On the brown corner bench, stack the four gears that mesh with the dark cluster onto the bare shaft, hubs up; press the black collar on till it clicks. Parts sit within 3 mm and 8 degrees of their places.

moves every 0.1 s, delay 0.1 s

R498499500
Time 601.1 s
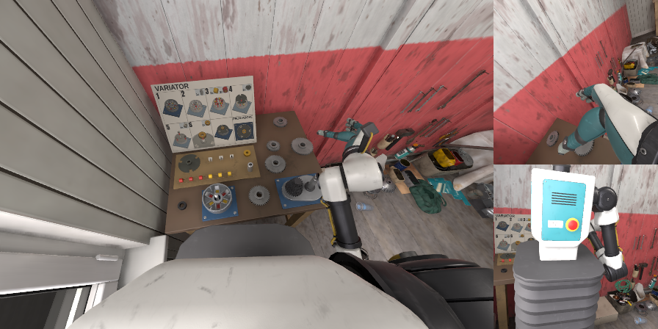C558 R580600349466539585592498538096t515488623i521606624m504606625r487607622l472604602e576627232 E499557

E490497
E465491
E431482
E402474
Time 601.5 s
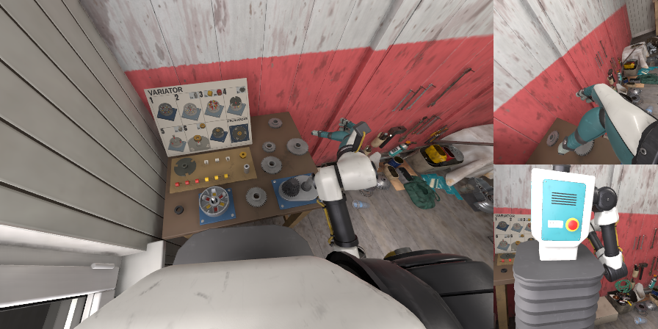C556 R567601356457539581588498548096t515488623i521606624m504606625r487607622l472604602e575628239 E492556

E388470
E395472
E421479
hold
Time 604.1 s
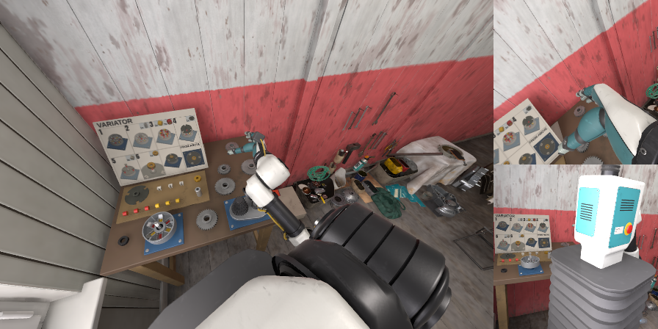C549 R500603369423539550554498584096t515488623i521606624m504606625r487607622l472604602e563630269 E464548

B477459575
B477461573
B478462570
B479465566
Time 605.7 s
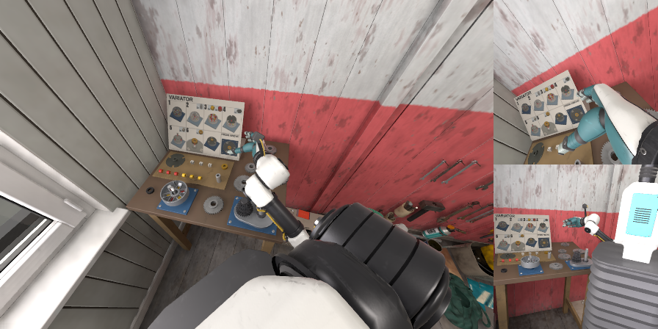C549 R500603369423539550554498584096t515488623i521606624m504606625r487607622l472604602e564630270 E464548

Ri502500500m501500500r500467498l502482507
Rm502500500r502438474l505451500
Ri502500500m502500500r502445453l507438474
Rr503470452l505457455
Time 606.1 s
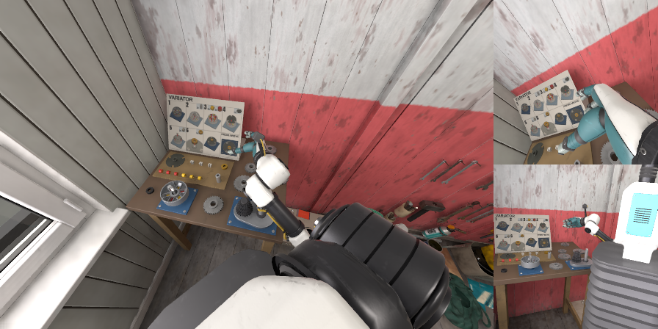C549 R500603369423539550554498584096t515488623i523605624m505606625r487555609l474568608e564630271 E464548

Rl503484459
Rl500499480
hold
R501498503500499498500t500505501i500492501m500495500r500501496l500501498
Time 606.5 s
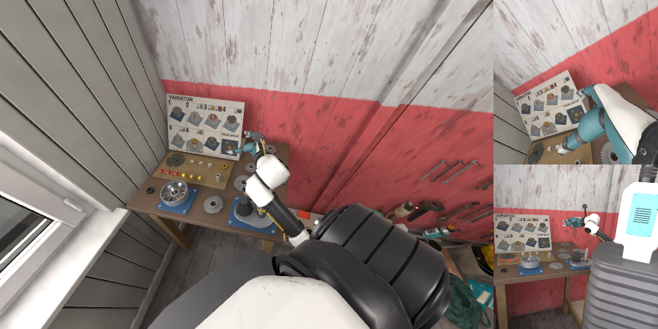C549 R500603369423539550554498584096t515488623i524605624m506606625r490540570l478538561e564630271 E464548

R506498510499498495500
R511498517498496492500m500495500
R515501523497494489500t500504500m500495500
R517504525497494487500t500506501i500498500m500498500l501500499
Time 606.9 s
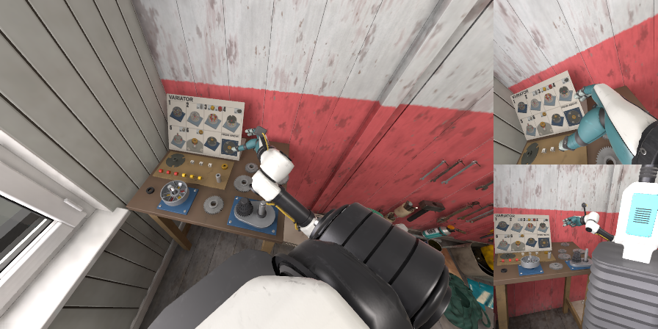C549 R503603373424545547550495586091t515493624i524597625m506601625r490541566l478539560e575624278 E464548

R518509528497493485500t500503501i500499500l501500500
R518515529497492484500t500501500i500501500m500499500
R518521531496491483500
R517524530496492483500i500501500
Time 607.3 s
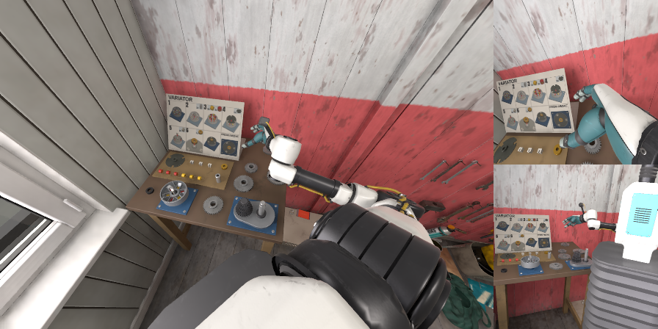C549 R512610385432564535538490592086t515497625i524598625m506598625r490541566l479539560e599593298 E464548

R517526529496492482500
R517527528497491482500
R517529527497491482500
R517530527497492482500
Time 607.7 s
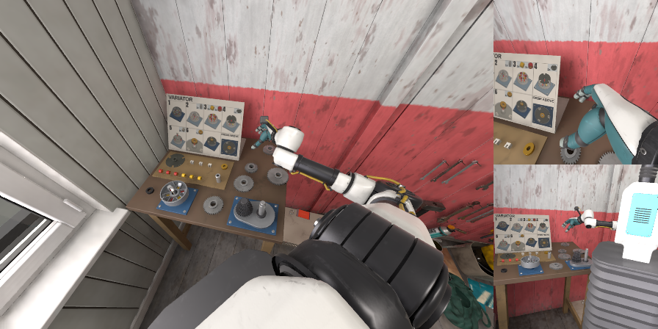C549 R520622396445580524524487596086t515497624i524598625m506598625r490541566l479539560e595597301 E464548

R516530526496492482500
R515529526496491482500
R515529526496491482500
R516529526497491482500
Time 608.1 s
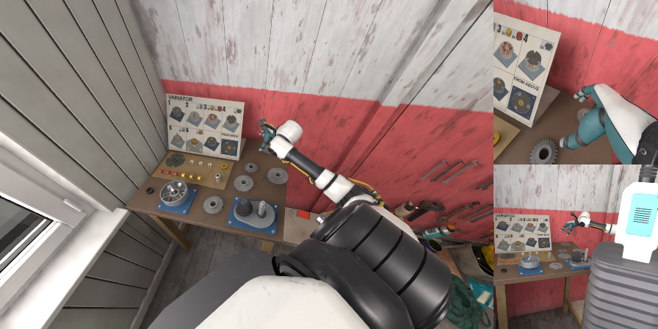C549 R527635406464592513510489599086t515497624i524598625m506598625r490541566l479539560e581607305 E464548

R517528526497491482500
R517527527497491482500
R517524528497492482500
R518521528497492483500
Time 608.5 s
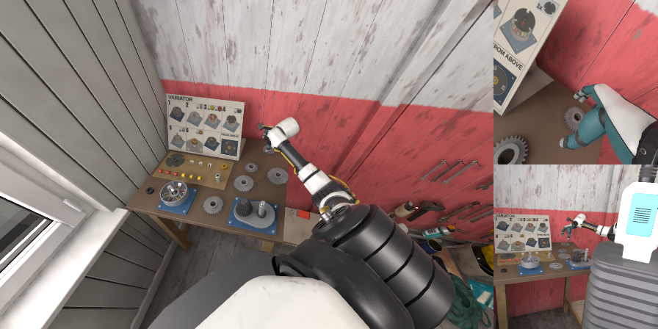C549 R535646417485599505495494600086t515497624i524598625m506598625r490541566l479539560e566610313 E464548

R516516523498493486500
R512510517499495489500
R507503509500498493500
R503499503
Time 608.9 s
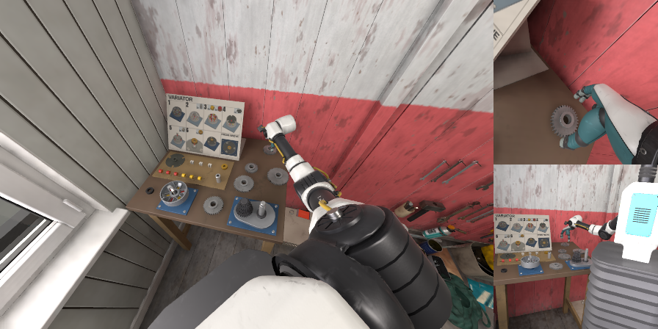C549 R540652424499600501488499599086t515497624i524598625m506598625r490541566l479539560e557607318 E464548

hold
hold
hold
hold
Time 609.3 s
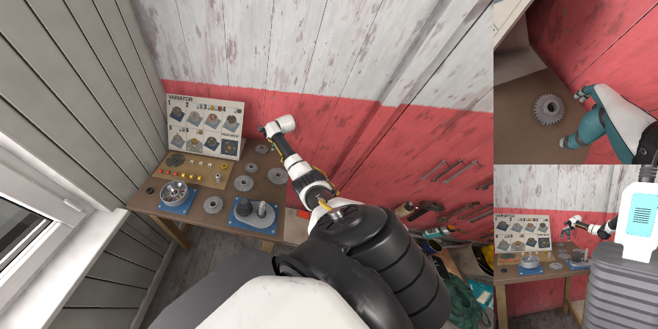C549 R541652424500600502488498599086t515497624i524598625m506598625r490541566l479539560e555607320 E464548

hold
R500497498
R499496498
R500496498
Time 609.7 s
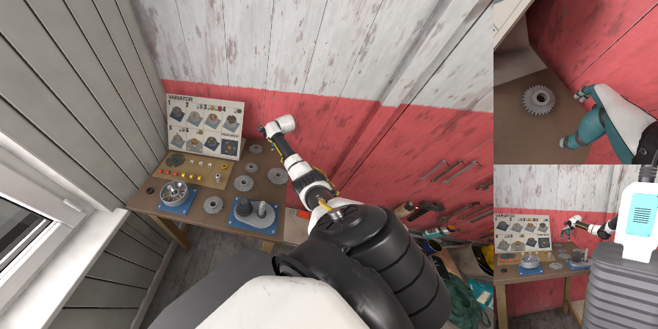C549 R541652424500600502488498599086t515497624i524598625m506598625r490541566l479539560e556607320 E464548

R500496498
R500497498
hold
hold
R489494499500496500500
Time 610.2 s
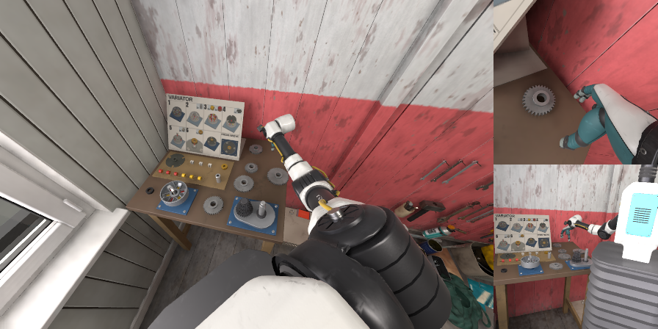C549 R541651424500600502488498599086t515497624i524598625m506598625r490541566l479539560e556607320 E464548

R477491500500493500500
R462491501500489500500
R456496500500488500500
R461502500500488500500
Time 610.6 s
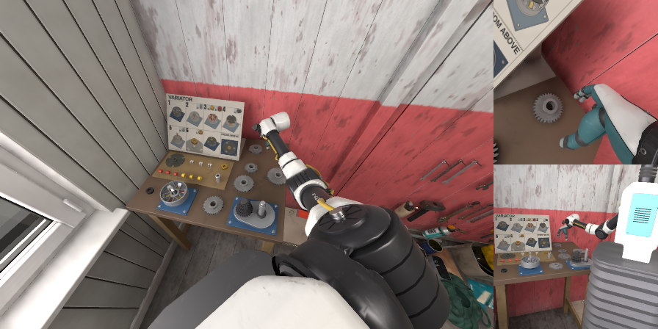C549 R528649425500600501475499597086t515497624i524598625m506598625r490541566l479539560e548607322 E464548

R472506500500491501500
R486505499
hold
R500498498
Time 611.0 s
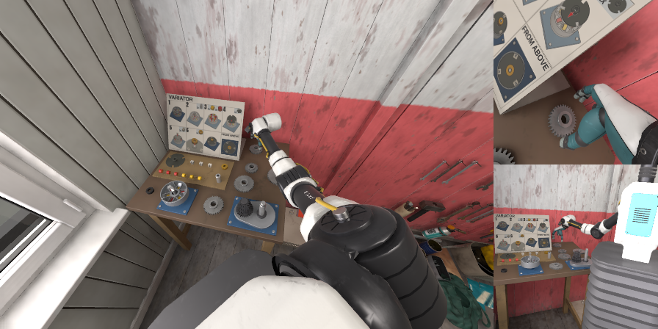C549 R521652425499600501468499595086t515497624i524598625m506598625r490541566l479539560e543606323 E464548

hold
hold
R500507499501500499500
R500516500
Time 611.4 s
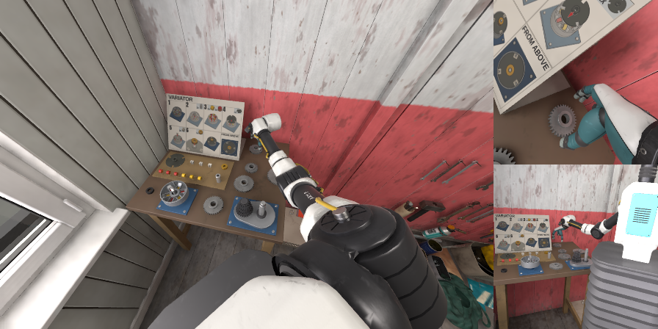C549 R521652425499600502468498595086t515497624i524598625m506598625r490541566l479539560e543606323 E464548

R500522499
R500519500
R500516499
R500512499
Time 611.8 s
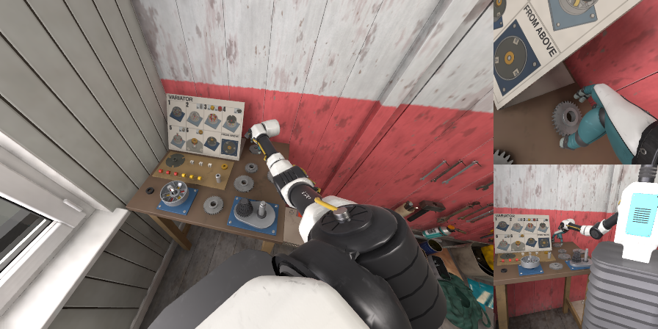C549 R521661426500600502468498595086t515497624i524598625m506598625r490541566l479539560e540606323 E464548

R500509498
R500507498
hold
R499501498
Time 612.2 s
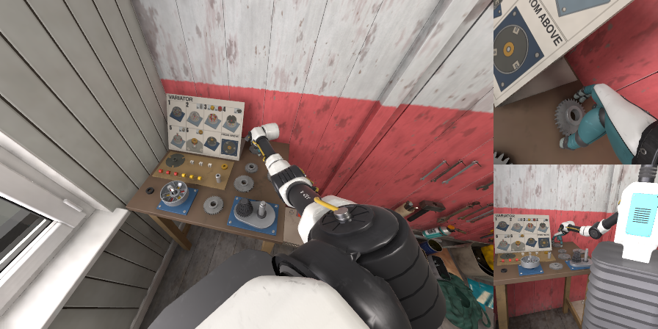C549 R521664426500600502468498595087t515496624i524598625m506598625r490541566l479539560e539606324 E464548

hold
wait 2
Rt500514500i500488500m500488500
hold
R500500497i500489500m500488500
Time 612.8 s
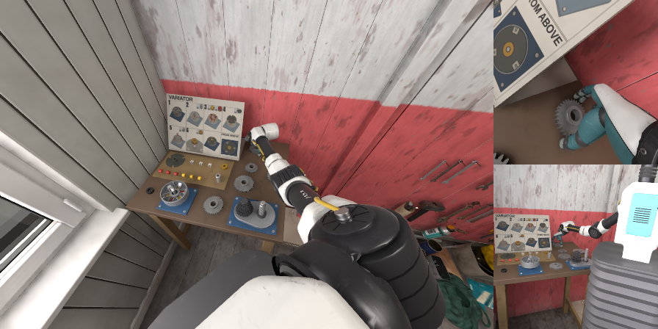C549 R521664426500600502468498595078t515498624i524591626m506592625r490541566l479539560e538605324 E464548

Rt500506501i499500500m501500500
Rt501518501i499494501m500494500r500500497l500500498
Rt502531499i499488501m500489499
Rt502534498i499486500m500486498r500500497l501500497
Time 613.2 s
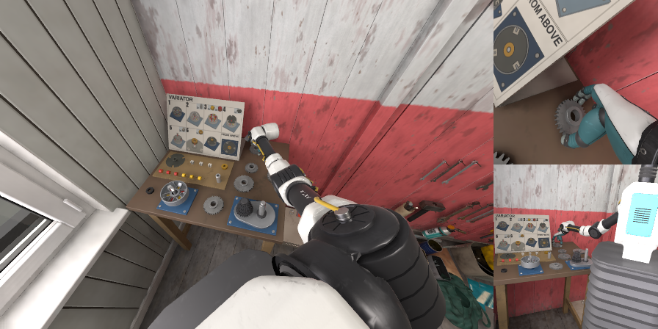C549 R521664426500600502468498595073t515502624i524589626m506590625r490541565l479539559e539605324 E464548

Rt502534496i499484499m500484497r500500497l501501497
hold
Rr500500497l500500498
Rm500485498r500500497l500500498
hold
R499497499r500501497l500501498
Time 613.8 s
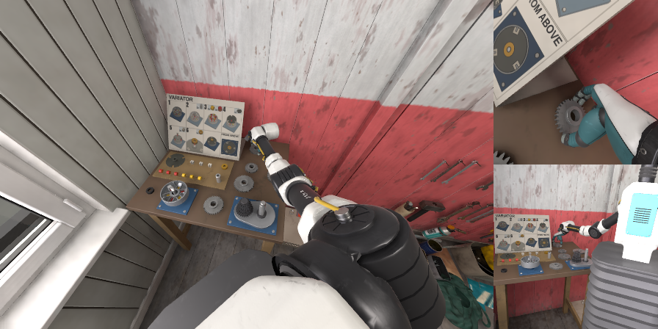C549 R521664426500600501468499595070t515503624i524588626m506588625r490540559l479540554e539605324 E464548

R499493499
R499490499
R500486499r500501498l500501498
R500482498
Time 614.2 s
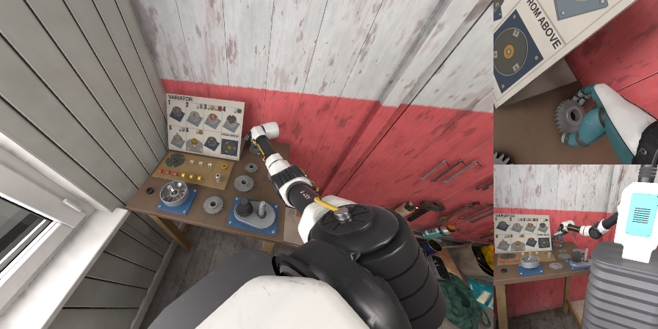C549 R521663426500600502468498595070t515504624i524589626m506589625r490541557l478541552e539606323 E464548

R500477497
R500475498
R500478499
R500486499
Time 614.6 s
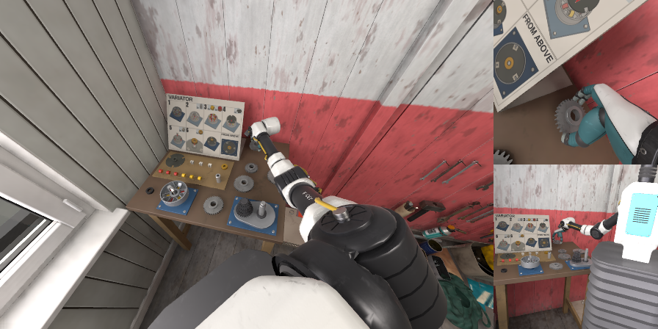C549 R521655426500600502468498595070t515504624i524589626m506589625r490542556l478542551e542606323 E464548

hold
hold
hold
B497500501
B488502503
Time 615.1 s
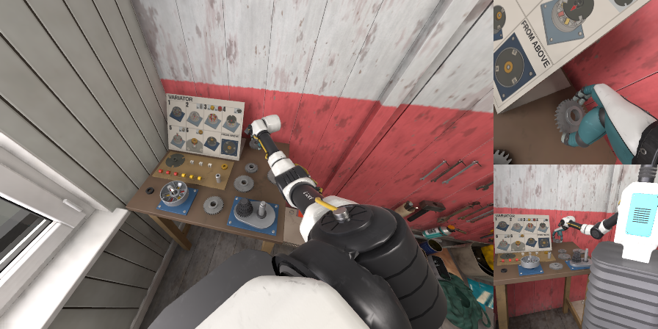C549 R521654425500600502468498595070t515504624i524589626m506589625r490542556l478542551e542606322 E464548

B474504506
B460506508
B449507510
B441508512
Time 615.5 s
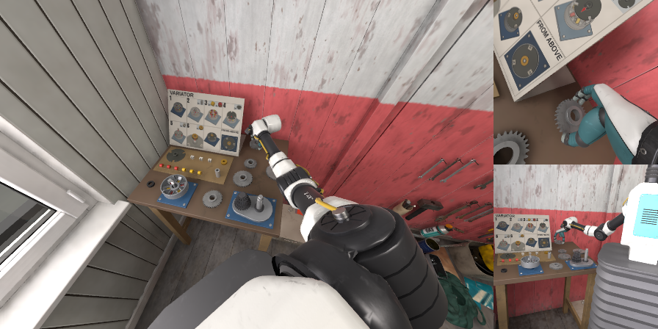C549 R522654424500600502468498595070t515504624i524589626m506589625r490542556l478542551e544607320 E464548

B436509514
B434510514
B436509514
B442508513
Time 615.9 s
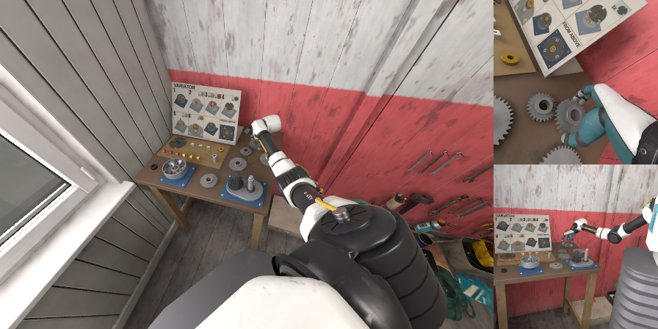C549 R521653426500600502468498595070t515504624i524589626m506589625r490542556l478542551e542606323 E464548

B451507511
B461506508
B473504505
hold
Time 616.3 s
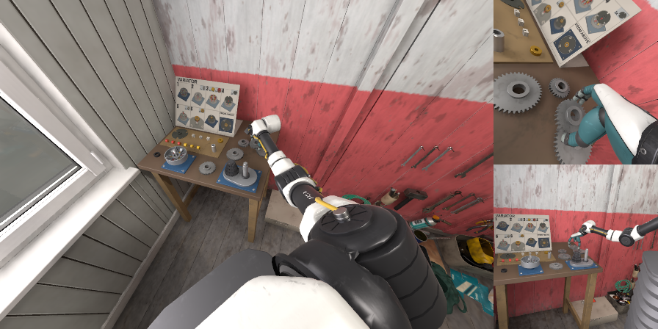C548 R521653427499600502468498595070t515504624i524589626m506589625r490542556l478542551e541606325 E464548

hold
hold
hold
hold
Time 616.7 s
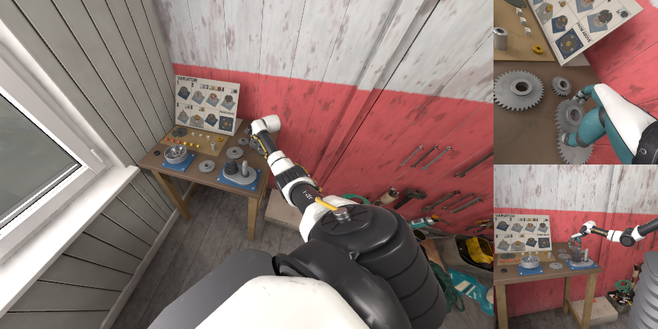C549 R521654426500600502468498595070t515504624i524589626m506589625r490542556l478542551e542606322 E464548

hold
hold
hold
hold
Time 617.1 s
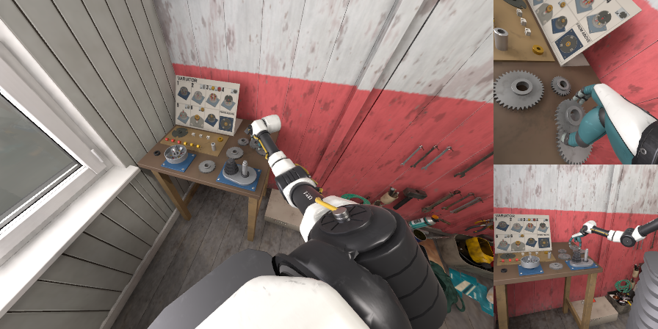C549 R521653426500600502468498595070t515504624i524589626m506589625r490542556l478542551e542606323 E464548

R497491492
R495482483500501500500
R493473472500502500500
R491468465500503500500
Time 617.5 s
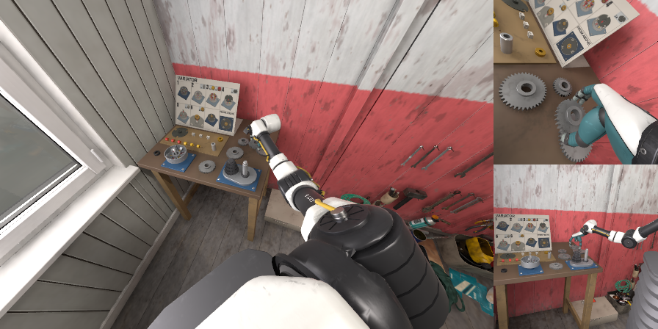C549 R520650422500600502468498595070t515504624i524589626m506589625r490542556l478542551e544608320 E464548

R488466460500503500500
R486466457500503500500
R486469456499503500500
R485472454499503500500
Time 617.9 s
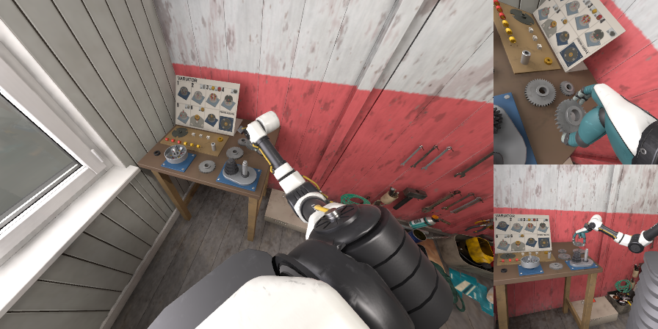C549 R515638407500600503472497596070t515504624i524589626m506589625r490542556l478542551e551614313 E464548

R485476452499503500500
R484480450499503500500
R485487452
R485492455499502500500
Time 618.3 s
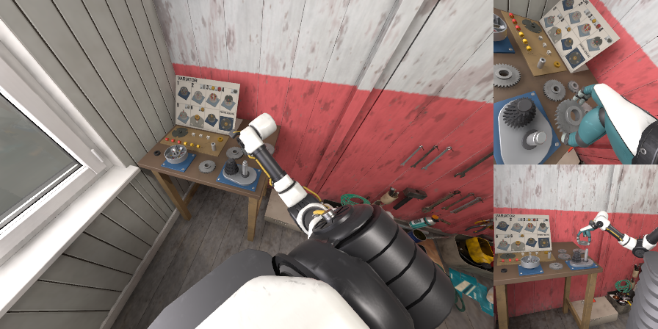C549 R509630387500600503477497597070t515504624i524589626m506589625r490542556l478542551e552622303 E464548

R488498463499502500500
R491500473
R495500485499501500500
hold
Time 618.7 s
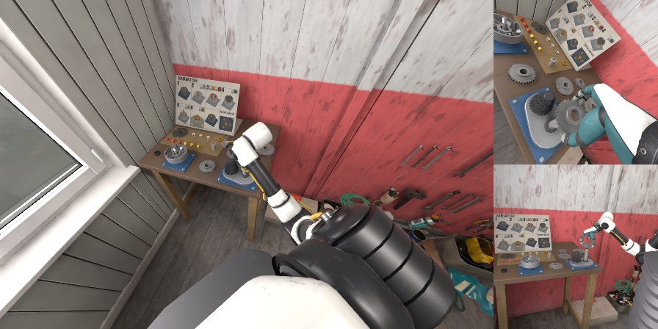C549 R505630376500600502479498598070t515504624i524589626m506589625r490542556l478542551e547626296 E464548

hold
R500498499
hold
hold
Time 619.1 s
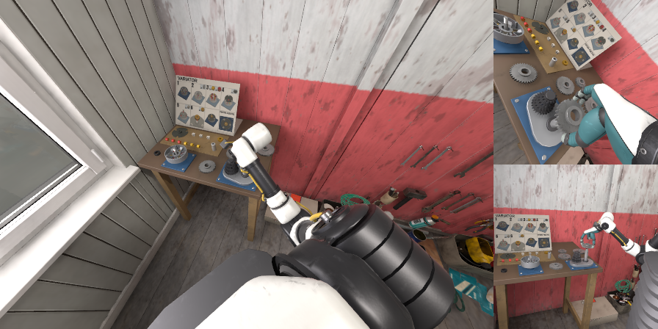C549 R505630376500600501479499598070t515504624i524589626m506589625r490542556l478542551e547626296 E464548

hold
R499504498
R499511499
R499514499500500499500
R500511499
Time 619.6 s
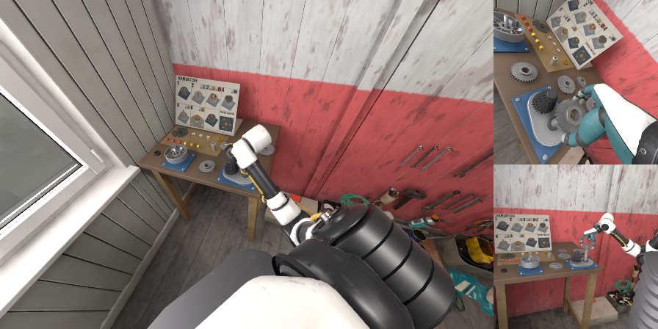C549 R505634376500600501479499598070t515504624i524589626m506589625r490542556l478542551e547627294 E464548

R500509499
R500509498
R499512499
R499517498
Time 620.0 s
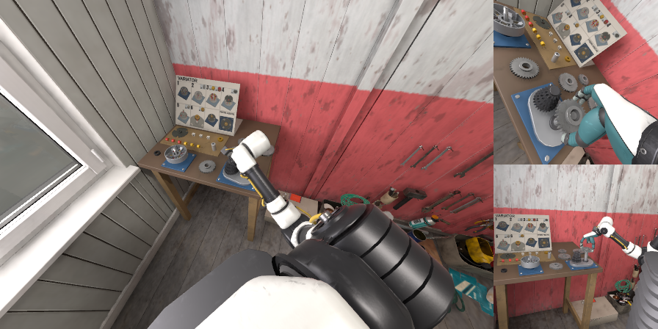C549 R505638376500600501479499598070t515504624i524589626m506589625r490542556l478542551e547628291 E464548

R499521499
R500522499
R500521499
R500518498
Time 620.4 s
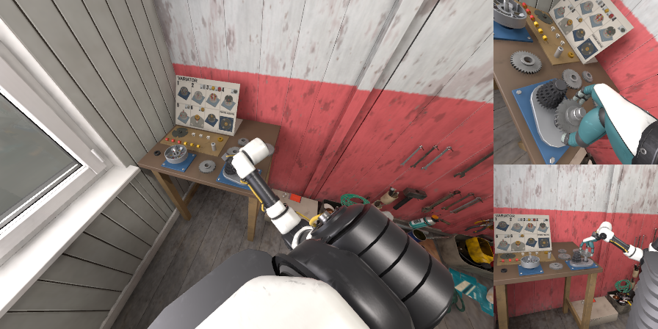C549 R505647376500600501479499598070t515504624i524589626m506589625r490542556l478542551e548630287 E464548

R500514498
R500510499
R499508499
R499506499
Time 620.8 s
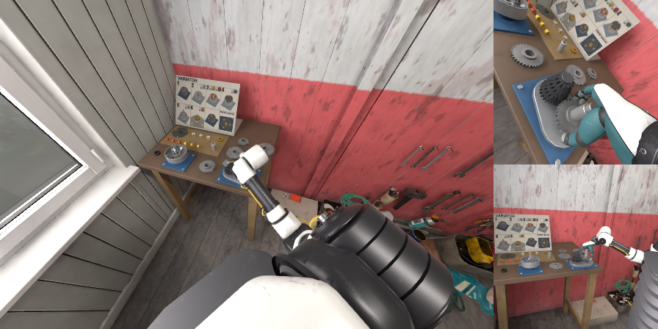C549 R505654376500600501479499598070t515504624i524589626m506589625r490542556l478542551e548631285 E464548

R500503499
hold
hold
hold
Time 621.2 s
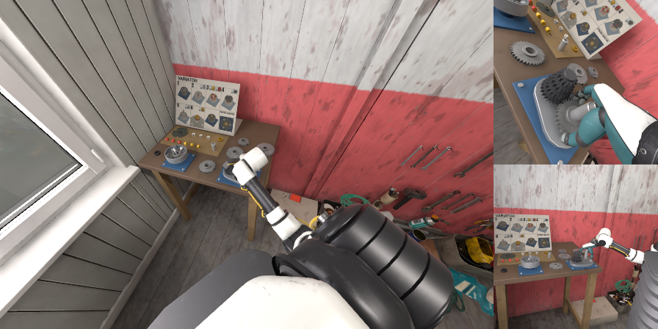C549 R505655376500600502479499598070t515504624i524589626m506589625r490542556l478542551e548631285 E464548

R500499499t501516500i499492500m500492500
Rt499500500i500500501m500499500
Rt500498500i500502500m500502500
Rt500496500i500504500m500504500
Rt500490500i500510500m500510500r500499502l500499501
R499499499t500489500i499511500m500513500r500499506l501497503
Rt500493499m500508499r500499505l500499504
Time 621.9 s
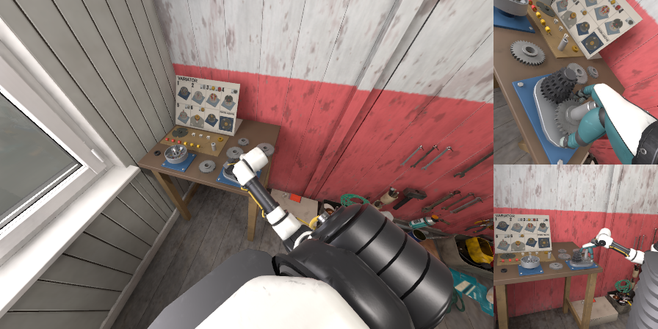C549 R505656376500600501479499598088t515495625i525599626m506597626r490541557l478541551e548631285 E464548

Rm500503500l500499503
R499492499r500500502l500501504
R499481499t500501500r500500502l501499504
R496468500500499500500r500500502l501499504
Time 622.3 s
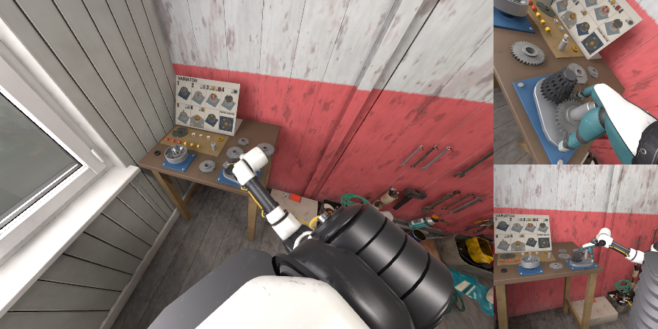C549 R505653376500600501479499598096t515491624i524601626m506603626r490541562l478540557e548630285 E464548

R490460502r500500502
R477464507500497500500r500500502
R460479512500495500500r500500502
R447495516500494500500
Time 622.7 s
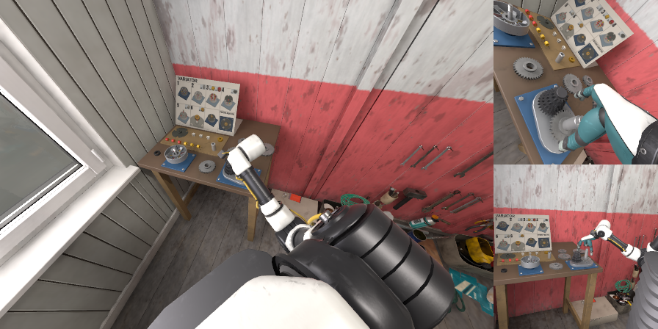C549 R497641379500600501475499597095t515491624i524601626m506603626r490541565l479539559e537629292 E464548

R442503517500493500500
R442508517500493500500
R444511517500493500500
R446515516501494501500
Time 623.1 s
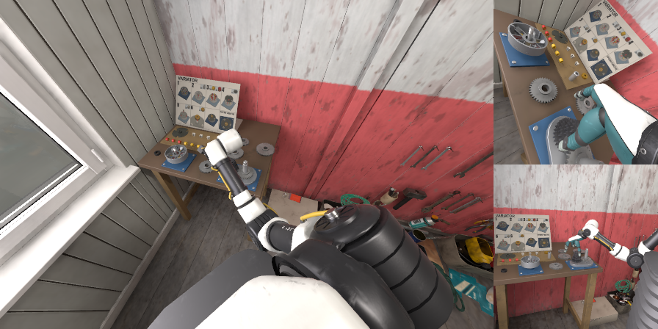C549 R478643385500600501467499595095t515491624i524601626m506603626r490541566l479539559e521625295 E464548

R449517515501494501500
R456517513501495501500
R466514510501496500500
R479510505501497500500
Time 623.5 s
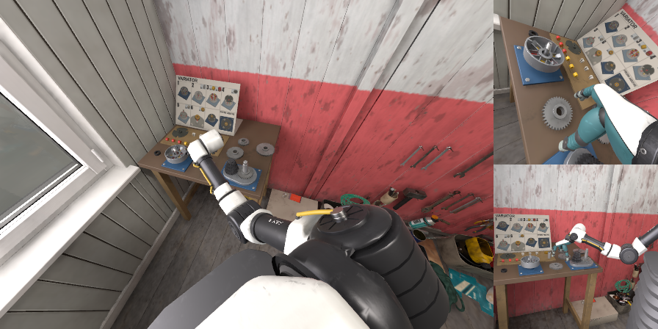C549 R458651392500600501460499591095t515491624i524601626m506603626r490541566l479539559e505616300 E464548

hold
hold
R500498499
hold
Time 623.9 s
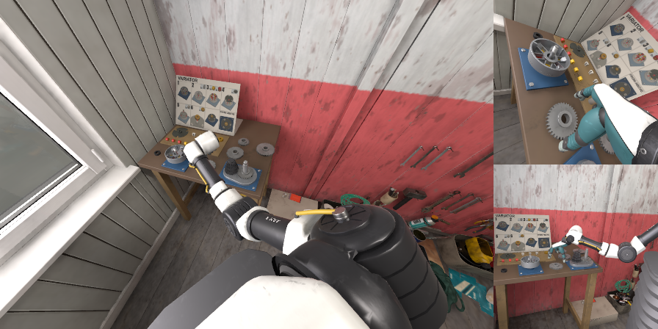C549 R456652392500600501458499591095t515491624i524601626m506603626r490541566l479539559e503615300 E464548

hold
hold
R500508499
R501516499
R501522499500501501500
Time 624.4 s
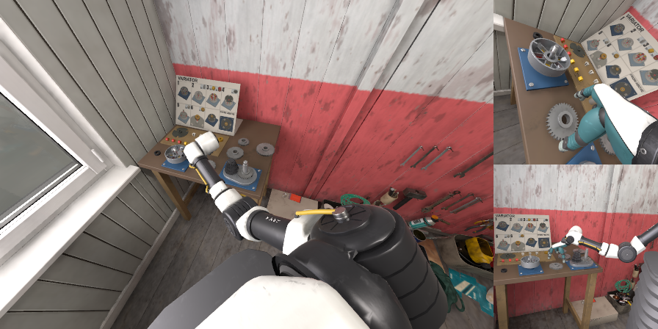C549 R455654393500600501458499591095t515491624i524601626m506603626r490541566l479539559e503615301 E464548

R500518500
R500516499
R500512499
R500509499
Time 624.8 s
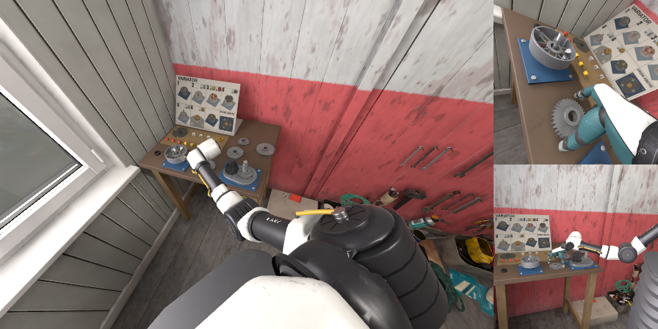C549 R455662393499600501459498591095t515491624i524601626m506603626r490541566l479539559e504616300 E464548

R500507499
R500504499
hold
hold
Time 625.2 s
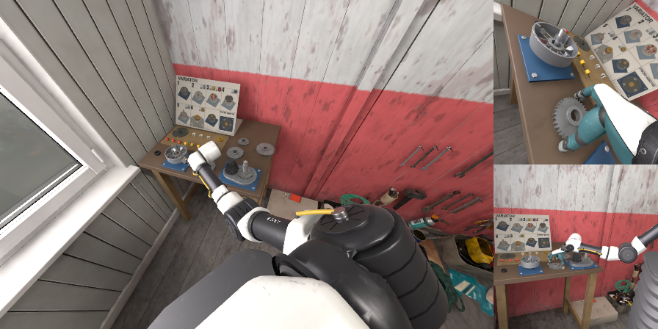C549 R455664393498600502459497591095t515491624i524601626m506602625r490541566l479539559e504616300 E464548

Rt500508501i500498500m500494500
R500501498t500515501i500491500m500488500
hold
Rt500507500m500490500
Rt501512502i499502500m500496500r500500499l500500499
